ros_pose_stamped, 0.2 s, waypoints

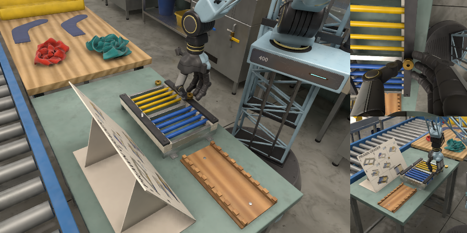R 406 -234 857, 0 0 -100, -94 34 0, 30, tips 0 -27 176, 30 16 176, 0 26 178, -30 16 176. Base. Camera 1130 180 1415, -65 -42 -63, -58 81 5
pose: {position: {x: 0.4058, y: -0.2337, z: 0.8567}, orientation: {x: 0.575, y: -0.818, z: 0.002, w: 0.001}}
gripper: {position: 0.0299}
thumb: {thumb_x: 0.0000, thumb_y: -0.0274, thumb_z: 0.1762}
index: {index_x: 0.0303, index_y: 0.0164, index_z: 0.1760}
middle: {middle_x: 0.0000, middle_y: 0.0258, middle_z: 0.1783}
ring: {ring_x: -0.0303, ring_y: 0.0163, ring_z: 0.1760}
base: {forward: 0.0000, left: 0.0000, turn_left: 0.000}

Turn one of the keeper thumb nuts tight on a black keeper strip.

pose: {position: {x: 0.4056, y: -0.2328, z: 0.8589}, orientation: {x: 0.682, y: -0.731, z: 0.002, w: 0.000}}
gripper: {position: 0.0413}
thumb: {thumb_x: 0.0000, thumb_y: -0.0331, thumb_z: 0.1753}
index: {index_x: 0.0303, index_y: 0.0271, index_z: 0.1775}
middle: {middle_x: 0.0000, middle_y: 0.0319, middle_z: 0.1783}
ring: {ring_x: -0.0303, ring_y: 0.0274, ring_z: 0.1775}
base: {forward: 0.0001, left: 0.0000, turn_left: 0.000}
